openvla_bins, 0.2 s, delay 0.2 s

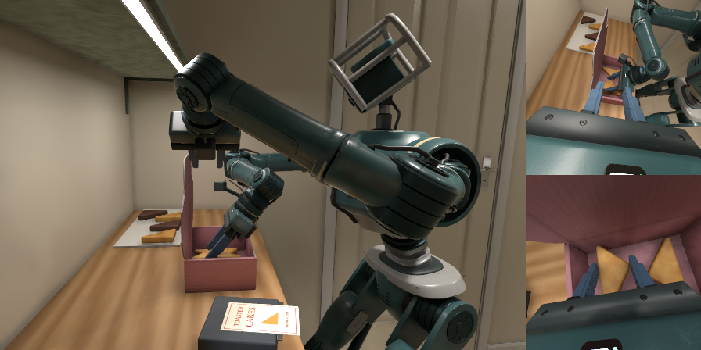R -122 181 809, -64 77 4, -14 -16 98, 54. L -104 -27 641, -11 47 88, 99 0 13, 34. Base. Camera 1224, 2 -99 -16

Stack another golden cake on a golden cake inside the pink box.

128 130 128 127 128 128 163 128 128 128 128 128 128 79 128 128 128
